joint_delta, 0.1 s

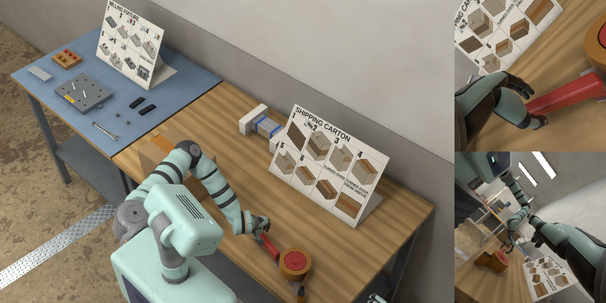R joints 29 69 -40 67 -53 108 38, 402 -349 194, 1 71 -70, 0 70 71, 0, tips 54 80 67, 19 68 88, 4 71 93. L joints 84 39 -117 105 51 -71 145, 454 132 46, 0 1 -100, -99 -15 0, 44, tips 12 -11 105, 17 -67 105, 3 -67 105. Torso joints 372. Base. Camera -345 -603 1643, 46 51 -73, 71 -71 -5

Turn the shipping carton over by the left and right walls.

R500500500500500500499500t500500500i500500500m500499500 L542520499537534494496501t500500500i499500500m500500500 B500500500
